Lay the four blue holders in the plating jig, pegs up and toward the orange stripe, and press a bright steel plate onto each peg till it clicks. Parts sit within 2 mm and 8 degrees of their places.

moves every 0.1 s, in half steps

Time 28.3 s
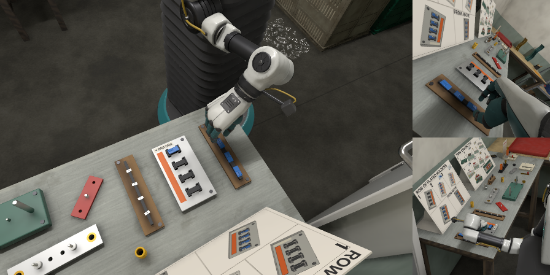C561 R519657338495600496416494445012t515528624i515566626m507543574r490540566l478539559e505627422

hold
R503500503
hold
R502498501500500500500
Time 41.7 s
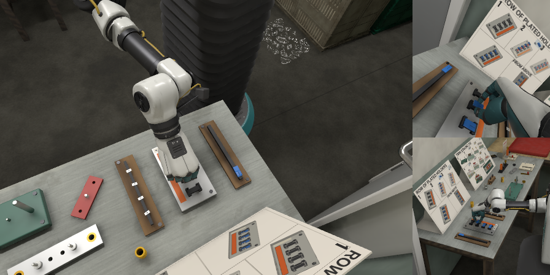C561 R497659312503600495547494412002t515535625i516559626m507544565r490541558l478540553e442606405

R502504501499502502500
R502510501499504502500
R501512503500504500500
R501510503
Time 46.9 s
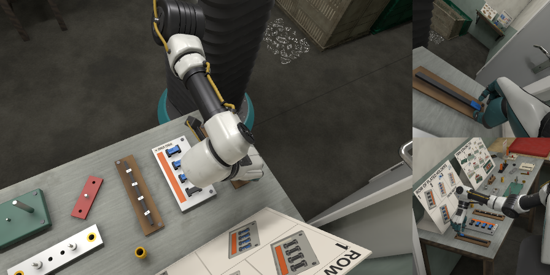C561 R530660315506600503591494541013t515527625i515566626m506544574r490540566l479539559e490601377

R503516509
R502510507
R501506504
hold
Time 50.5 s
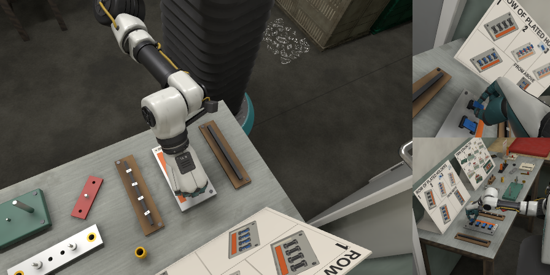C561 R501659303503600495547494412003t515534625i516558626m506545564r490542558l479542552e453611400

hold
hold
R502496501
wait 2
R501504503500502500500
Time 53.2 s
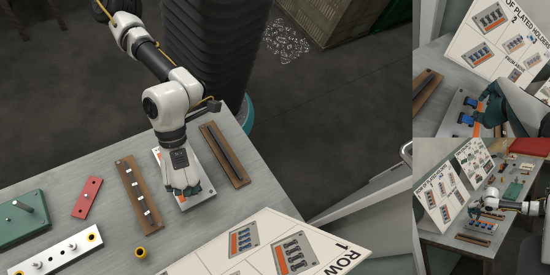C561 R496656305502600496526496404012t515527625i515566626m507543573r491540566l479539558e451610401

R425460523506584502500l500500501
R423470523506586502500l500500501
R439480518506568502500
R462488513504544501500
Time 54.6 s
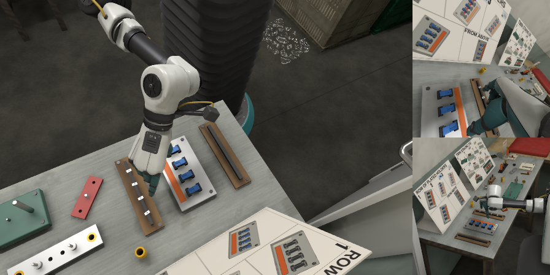C561 R481651309500600500471500404064t515494625i515601625m507544574r491540566l479539559e445607403

Ri501507498
Rt500496499
hold
hold
R499496502500502500500t500516501i500489502
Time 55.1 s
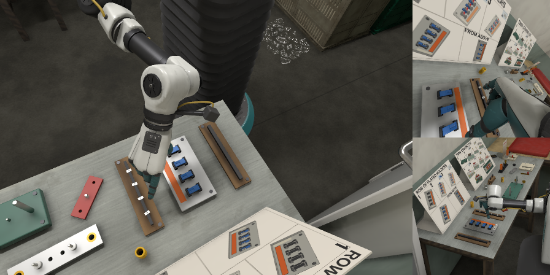C561 R481651309500600500471500404072t515488623i515606624m507544574r491540566l479539559e445607402

R497498501500504500500t500512502i500488502
R494500504500508500500t500512500i500487500
R490502505500512500500t500508495i500489492
R482504509499518502500t500510488i500488486
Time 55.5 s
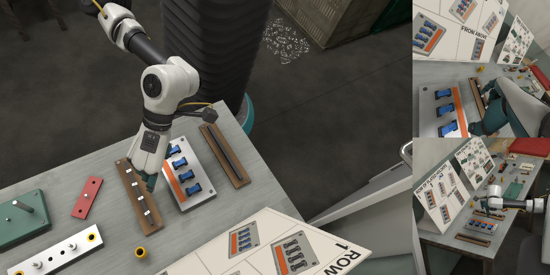C561 R480651310501600500467500406047t515504624i515588624m507544574r491540566l479539559e445607403

R473508510499524502500t501511483i501489484
R466512512500530500500t501509487i501490490
R461514514500534500500t501513493i501490496
R457514515500538500500t501511497i501491499
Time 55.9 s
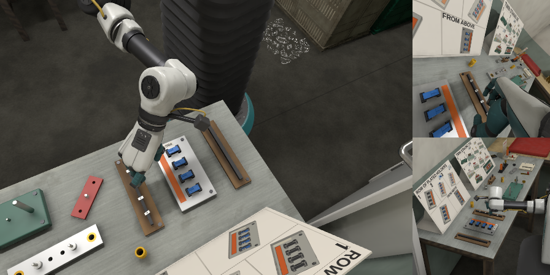C561 R475654311501600500452500412029t516516608i516575608m507544574r491540566l479539559e444607404

R457516515500540500500t501511499i501495500
R457518515500540500500i501495500
R459518516501538503500t499497500i500499499
R464516513501534503500t499496499i500495498m500500497r499500498l500501498
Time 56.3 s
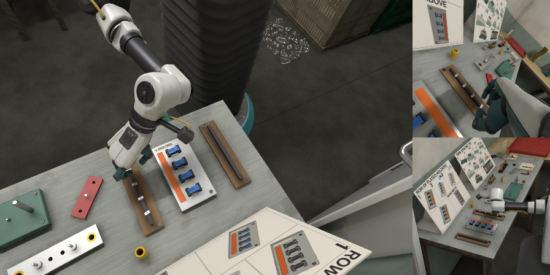C561 R465658314500600500429500430013t517527606i517567608m507544574r491540566l479539559e444608405

R469514511500530500500t501500500i500498500m499500500r499500500l500500501
R478512508500522500500t501503500r500500501l500500501
R483510507499516502500t501504500m500500502
R492508506499510502500t499501500i500498500
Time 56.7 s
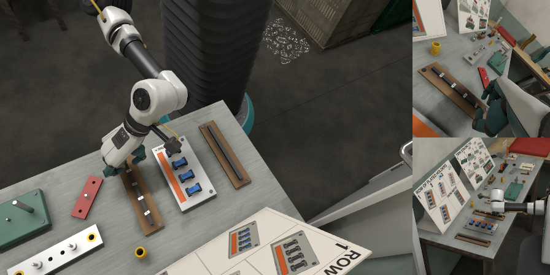C561 R460661316500600500418500443012t518527606i518565608m506544574r490540566l478539560e445608404

R496506505t500503499i501495499m500500497r500500497l501500498
R499502502500502500500t500501500i500499500m500499500r500500499l501500500
Ri500501500m500500501r500500501
Rl500500501
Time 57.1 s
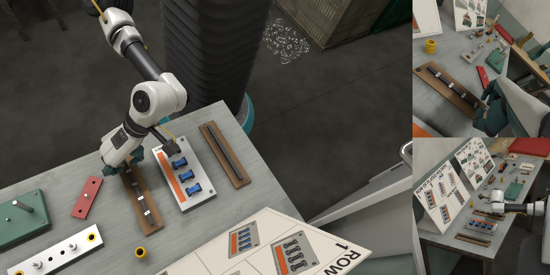C561 R459662316500600500417500445009t517529606i518563607m506543574r490540565l479539559e446609405

Rr500500501
Ri500501500
R502502501500502500500
R503512499499506502500
R503518497499508502500
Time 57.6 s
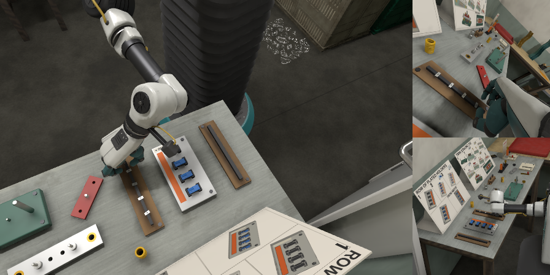C561 R459664316500600500416500446010t517529606i518565608m506544575r490540566l479539560e448610405

R503516497499506502500
R503512499
R502506501
R501502503
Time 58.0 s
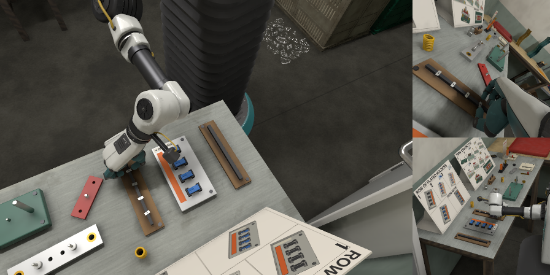C561 R459667315499600500414499449010t517529606i518565608m506544575r490540566l479539560e451612405

hold
hold
hold
Rt500505500i500495500
hold
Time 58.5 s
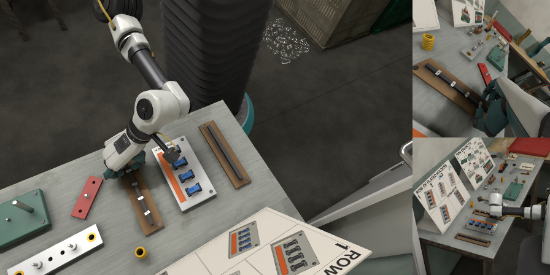C561 R459667315499600500414499449009t517530606i518564608m506544574r490540566l479539560e451612405

Ri500495500
Ri501495500
Rt500501500i501495500
Rt500502500i501495500
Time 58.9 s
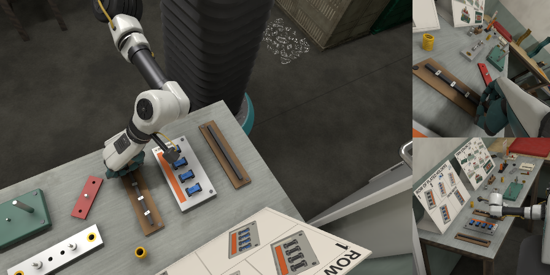C561 R459667315499600500414499448002t517534606i519558608m506544574r490540566l479539560e451612405

Rt500500499i500499499m500500499r500500499
Rm500500497r500500497l500501498
Rt501502499i500498499l500500497
Rm500500497r500500497
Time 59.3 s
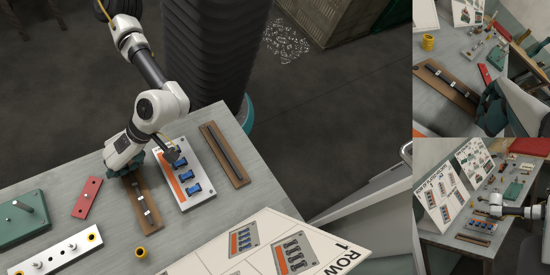C561 R459667315499600500414499448001t517534605i519556607m506544572r490540564l479539558e451612405

Rm500500497r500501498l500501498
Rm500500497r500501498
Rt500501500l500501499
hold
hold
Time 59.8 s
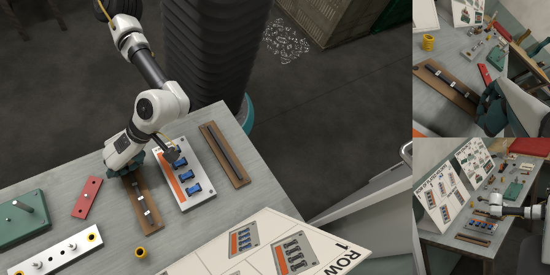C561 R459667315499600500414499448000t518535606i519556608m507544569r490541561l478540555e451612405

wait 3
R502498501
R502496501
hold
R502494501
R507488504500502500500
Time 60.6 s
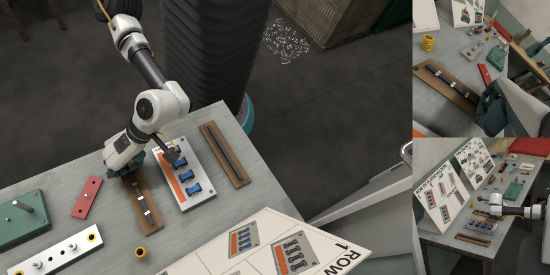C561 R459666315499600500414499449000t518535606i519555608m507544569r490541561l478540555e451612405

R516476510500504500500
R537468523500508500500
R563466538500514500500
R585472550500520500500
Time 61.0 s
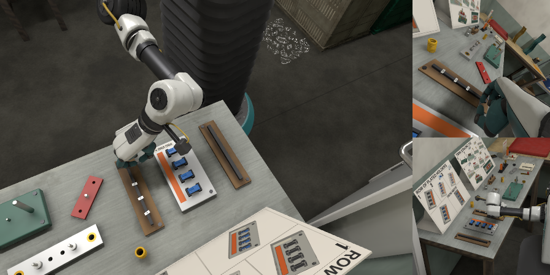C561 R467661320499600499411499455000t518535606i519555608m507544569r490541561l478540555e454614405

R593480555501522498500
R583490547501518498500t500502499i500497499r500500499l501500499
R557500532503512499500
R530504517502506501500
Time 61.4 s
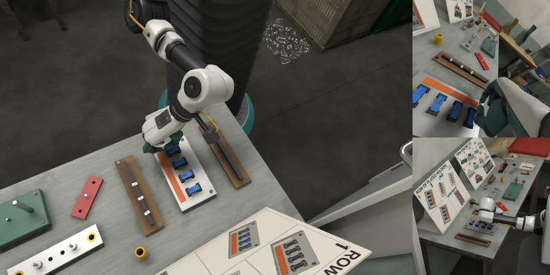C561 R481660328500600500406500465000t518535606i519555608m507544568r490541561l479540555e468622409

hold
R503498503500502500500
R499496502
hold
R501498503
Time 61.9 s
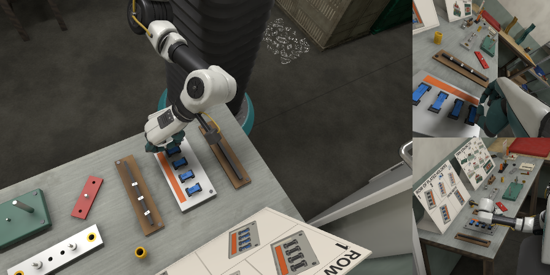C561 R482660329500600500406500466000t518535606i519555608m507544568r491541561l479540555e470622409

R510504501
R518512502
R520514503
R518512504
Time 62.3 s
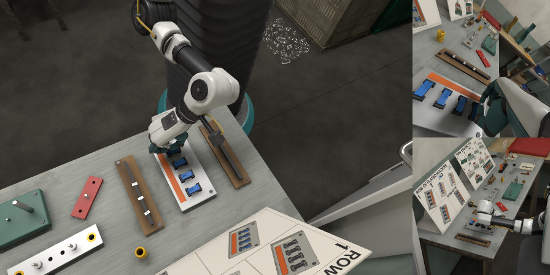C561 R484662329500600500406500466000t518535606i519555608m507544568r491541561l479540555e473623410

R509510503
R504506501
hold
hold
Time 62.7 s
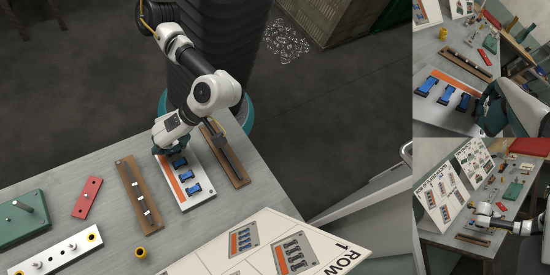C561 R485664329500600500406500466000t518535606i519555608m507544568r491541561l479540555e474624410

hold
hold
Ri500498499
Rt500501499i500501499m500500501r499500501l500500501
Rt500497501i499506500m500499503r500500502l500500502
